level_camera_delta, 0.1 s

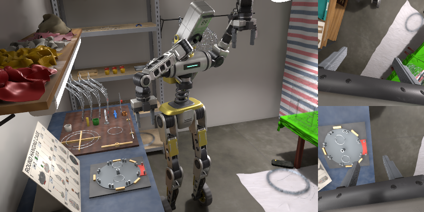R -92 548 1120, 1 100 -1, 94 0 34, 56. L 418 261 1395, 0 100 0, 89 0 46, 110. Base. Camera 791, -2 38 92, 100 6 0

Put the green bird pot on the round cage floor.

R451516536500505501500 L500500500 B500500500
